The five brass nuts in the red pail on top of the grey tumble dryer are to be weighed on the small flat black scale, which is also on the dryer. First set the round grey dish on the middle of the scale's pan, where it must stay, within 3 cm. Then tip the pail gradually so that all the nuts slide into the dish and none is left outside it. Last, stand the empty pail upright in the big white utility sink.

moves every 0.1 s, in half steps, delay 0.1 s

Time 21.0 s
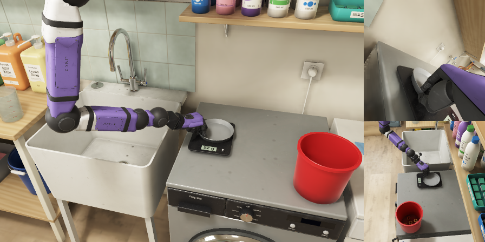C535 R513693504533593519581462545000t516544621i520558622m505553623r487553619l472555607e409627440

R500498500t500499500i500501500m500501500r500501500l500501500
R500496500t500498500i500502500m500502500r500502500l500502500
Rt500497500i500503501m500503500r500504500l500504500
R500496500t500496500i500504501m500504500r500505500l500505500
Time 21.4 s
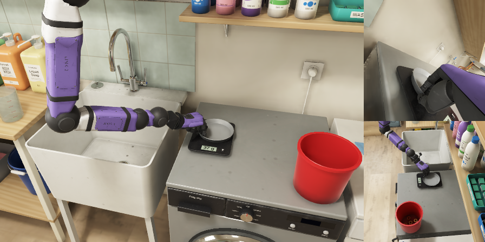C535 R513692504533593519581462545001t516542621i520560622m505555623r487554619l472556607e408627440

R500492500t499488501i500510501m500511500r500512500l500509500
R500474500t499480501i500518500m500519500r500520500l499516500
R504454499498500501500t499482501i500514500m499516500r500517500l499516500
R526434490498504501500t500488500i501506500m499510500r500511500l500512499
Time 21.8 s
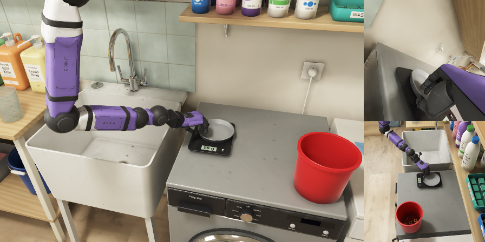C535 R513690504533593519581462545025t515530622i520571623m505567623r487567620l472567608e408627439

R552422479500508500500l501506499
R571420466500510500500
R575430456499514503500t500499500
R580438450499516503500
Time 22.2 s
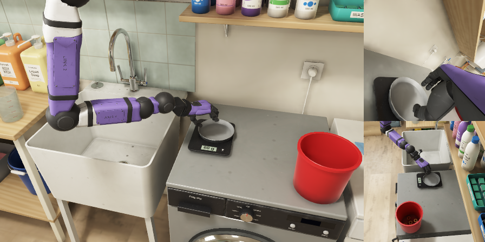C535 R522674500533593517583463541044t515518622i521578623m504577623r487578620l472579607e409627443

R582444445500516500500
R583450440500518500500
R582456438499520503500
R583460436499520503500
